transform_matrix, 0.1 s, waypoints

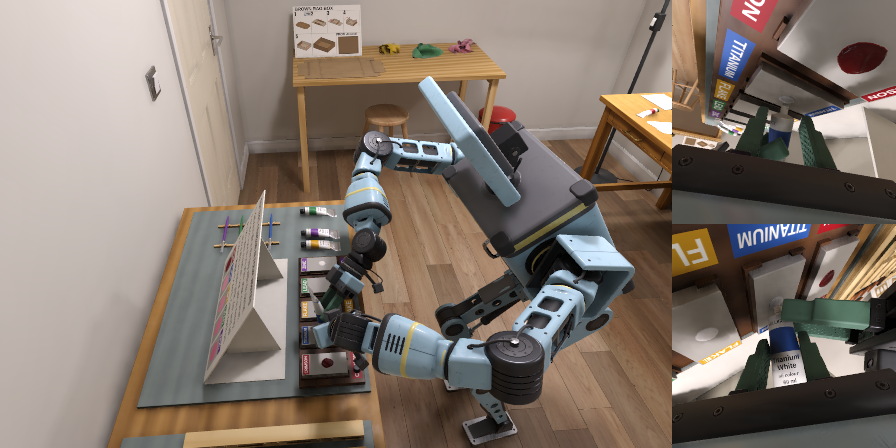R 633 105 88, 68 44 -59, -19 88 43, 33. L 629 135 69, 16 -68 -71, 97 24 0, 38. Base. Camera 736 840 972, -15 -77 -63, -98 20 -1
right matrix: -0.708 -0.195 0.679 0.633 0.177 0.882 0.437 0.105 -0.684 0.429 -0.590 0.088; gripper: 0.033
left matrix: -0.171 0.971 0.165 0.629 0.691 0.238 -0.683 0.135 -0.703 -0.003 -0.712 0.069; gripper: 0.038
base: 0.000 0.000 0.000

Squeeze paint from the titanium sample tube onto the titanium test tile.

right matrix: -0.707 -0.195 0.680 0.633 0.177 0.882 0.437 0.105 -0.685 0.429 -0.589 0.090; gripper: 0.031
left matrix: -0.100 0.983 0.151 0.623 0.728 0.176 -0.663 0.152 -0.678 0.044 -0.734 0.084; gripper: 0.035
base: 0.000 0.001 0.000
